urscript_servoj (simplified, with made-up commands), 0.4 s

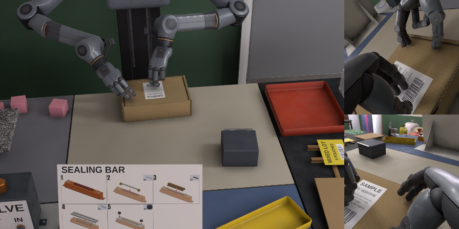R joints 35 59 -53 116 46 -35 64, 568 -57 94, -5 56 -83, 97 22 9, 61, tips 17 8 123, 27 85 125, 6 86 124, -13 41 66. L joints 38 49 -53 125 34 -75 52, 517 55 97, -4 0 -100, -92 38 3, 19, tips 17 -29 123, 25 -65 124, 6 -65 125, -13 -40 66. Torso joints 651. Base. Camera 2226 5 1256, -79 5 -61, 8 100 -2
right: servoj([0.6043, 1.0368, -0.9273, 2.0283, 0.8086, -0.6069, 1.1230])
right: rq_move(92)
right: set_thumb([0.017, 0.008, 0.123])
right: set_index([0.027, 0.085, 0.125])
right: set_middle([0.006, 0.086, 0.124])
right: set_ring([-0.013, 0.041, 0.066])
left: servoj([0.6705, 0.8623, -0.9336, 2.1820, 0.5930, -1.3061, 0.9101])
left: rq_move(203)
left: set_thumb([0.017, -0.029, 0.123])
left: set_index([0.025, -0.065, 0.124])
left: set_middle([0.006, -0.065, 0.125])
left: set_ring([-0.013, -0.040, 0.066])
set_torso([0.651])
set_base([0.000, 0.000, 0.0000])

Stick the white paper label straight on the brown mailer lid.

right: servoj([0.6008, 1.0297, -0.9320, 2.0168, 0.8044, -0.6056, 1.1225])
right: rq_move(133)
right: set_thumb([0.015, 0.013, 0.123])
right: set_index([0.027, 0.086, 0.124])
right: set_middle([0.006, 0.083, 0.124])
right: set_ring([-0.013, 0.041, 0.067])
left: servoj([0.6586, 0.8590, -0.9433, 2.1679, 0.5772, -1.2836, 0.9024])
left: rq_move(195)
left: set_thumb([0.017, -0.027, 0.123])
left: set_index([0.025, -0.066, 0.124])
left: set_middle([0.006, -0.066, 0.125])
left: set_ring([-0.013, -0.040, 0.067])
set_base([0.000, 0.000, -0.0001])
